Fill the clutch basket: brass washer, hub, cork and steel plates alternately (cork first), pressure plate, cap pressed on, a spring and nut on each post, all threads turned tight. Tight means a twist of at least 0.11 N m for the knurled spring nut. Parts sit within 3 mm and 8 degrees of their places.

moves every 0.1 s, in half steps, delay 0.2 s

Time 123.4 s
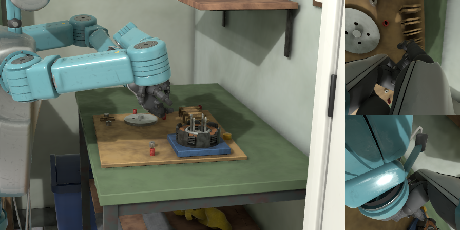C517 R488611664503600501576497565055t519495623i515588625m506542575e486566576 L497613647570506428487403478000t515465624i516441625m507457574e424572734

Lt501501500
Rt499503500m500500502
R504504496t500503501
Rt500503501
R501502494t500503501m499500502 Lt501501500
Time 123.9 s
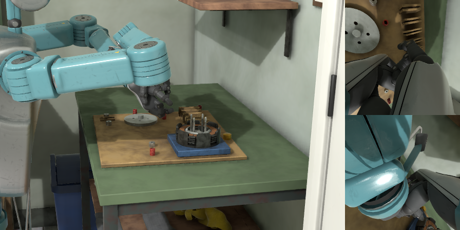C517 R488611664503600501576497565046t515504624i515588625m507542575e486566576 L497613647570506428487403478000t515465624i516441625m507457574e424572734

R499500494m499501502
R499498494
R499494494m500500501
R498490494m501500500 Lt501501500
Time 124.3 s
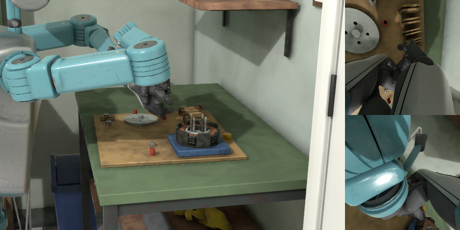C517 R488610664503600501576497565045t515506625i515588625m506543576e486566575 L498612647569506428486403478001t515465624i516441625m507457574e424571733

R498486494t500500499m500500499
R498480494t500499499e496484494
R498474494m500499498
R500470496m500499497 Lt501499500
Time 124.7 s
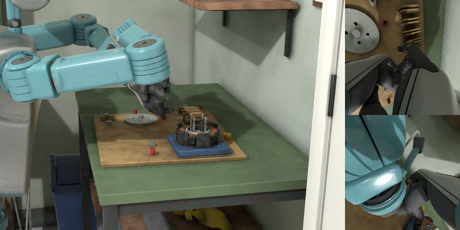C517 R487608663503600501576497565044t515507624i515588625m506544577e486565575 L498612647569507428487403478002t515466624i516441625m507457574e424571733

R502466498m500500498 Lt500499500
R502462500
R500460500
R500462500 Lm500500501
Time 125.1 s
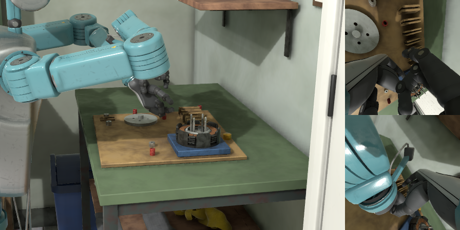C517 R487601662503600501576497565045t515506624i515588625m506543574e485561574 L498612647569507428487403478001t516465624i516441625m507457574e424571733

R500466500
R500476500
R500490500
hold
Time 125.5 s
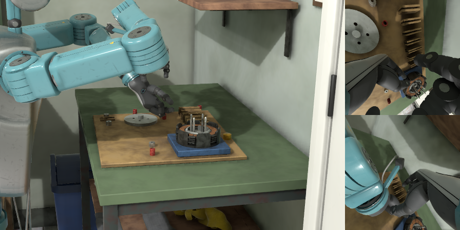C517 R487593662503600501576497565045t515506624i515588625m506543574e484558575 L498612647569507428487403478001t516465624i516441625m507457574e424571733

hold
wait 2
Rt500507500i500494500 L490498525
Rt500512500i500488500 L478496554
Rt500512500i500487500 L466494579
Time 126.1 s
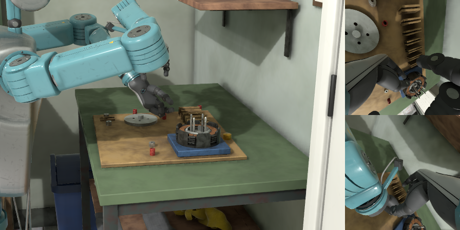C517 R487593662503600501576497565045t515506624i515588625m506543574e484557575 L498612647569507428487403478001t516465624i516441625m507457574e424571733

Rt500510500i500488500 L460494594
Rt500509500i500490500 L460492598
Rt500508500i500495500 L462490594502502500500
Rt500502500i500496500 L470490575508508497500
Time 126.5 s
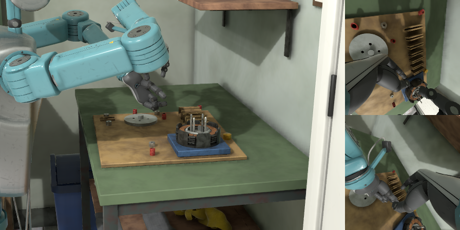C517 R487593662503600501576497565028t515517624i515576625m506543574e484557575 L492611660569507428487403478001t516465624i516441625m507457574e414569746

Rt500502500 L482486554513512493500
Ri500497500 L495484531517516491500e476458504
Rt501506499i501492498m500500499 L501484512521520490500e496414474
Rt501500500i500499500m500500501 L504484502523522490500e506356429
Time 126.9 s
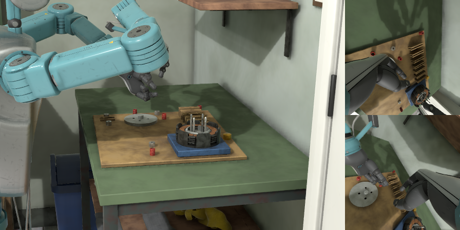C517 R487593662503600501576497565017t515524624i515569625m506543574e484557575 L485609679566509425483405474001t516465624i516441625m507457574e400564757

Rt500505499i500495499m500500499 L506482505525524490500e510332381
Rt500499500i499502500m500500501 L509480513523518490500
Ri499503501 L507482513519514490500e501426420
Rt500498501 L503490510516512495500e499468462
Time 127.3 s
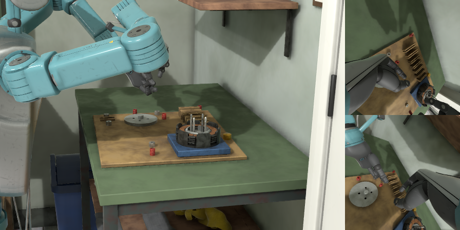C517 R487593662503600501576497565012t516527624i516565625m506543574e484557575 L485606680554517418471412463001t516465624i516441625m507457574e401538743

L502492506514512495500e497488488
L504490506514512495500e498496496
L506486505517516493500e496496498
L507486507521518490500e496494496
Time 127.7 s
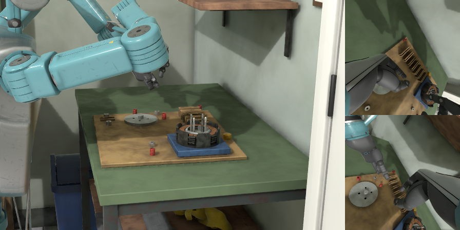C517 R487593662503600501576497565014t515526624i515568626m506543574e484557575 L485603682548524416463418456001t516465624i516441625m507457574e400527732

L507484509523522488500e494492497
L507482509525524488500e494494497
L507480509527524488500e494492495
L507480509527524488500
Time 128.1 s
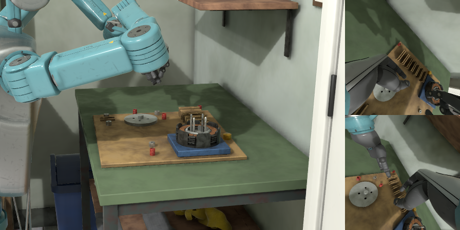C517 R487593662503600501576497565014t515526624i515568626m506543574e484557575 L487601684537535414450429450001t516465624i516441625m507457574e399526732

L507480509527524488500
L507482509527524488500
L509482509527526488500
L509482509527526488500
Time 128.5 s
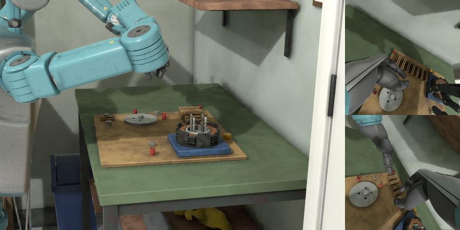C517 R487592662503600501576497565014t515526624i515568626m506543574e484557575 L487597686526549417435445448001t516465624i516441625m507457574e398524730

L507482509527524488500e497504508
L507482509527524488500e495508516
L507482509525524488500e498510518
L507482509525524488500e498510518
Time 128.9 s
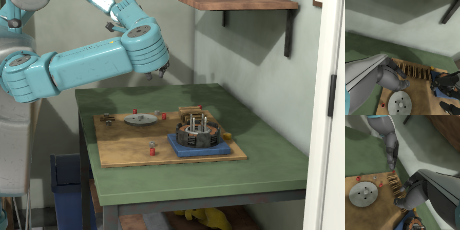C517 R487593662503600501576497565014t515526624i515568626m506543574e484557575 L489594689516564424421462452001t516465624i516441625m507457574e398524730

L507482507527524488500e502514518
L507482507527524488500e500516520
L505484510525524488500e500518522
L505484510525524488500e502520524
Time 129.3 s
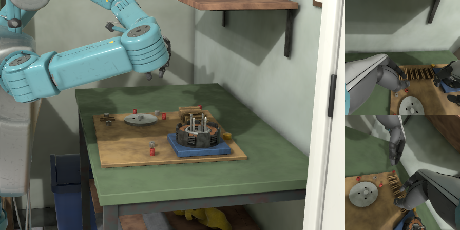C517 R487593662503600501576497565014t515526624i515568626m506543574e484557575 L490590691509576436410479462001t516465624i516441625m507457574e397527734

R487512511 L505482508527524488500e504522522
R474528526500502502500 L507484507527524488500e504524522
R465550541 L507486509527526488500e506524520
R464570547498502502500 L505482510527526488500e503514512
